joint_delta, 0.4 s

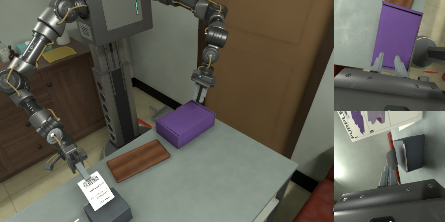R joints 11 59 -48 81 28 -5 155, 591 -542 920, 98 -2 -21, -21 0 -98, 0. L joints 74 17 -84 75 -70 -3 52, 575 56 947, 0 -35 -94, -100 4 -2, 30. Torso joints 847. Base. Camera 1193 -676 1609, -60 52 -61, 68 73 -5

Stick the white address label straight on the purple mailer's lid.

R491489474681566343383502 L507468493463500504491500 B500500500
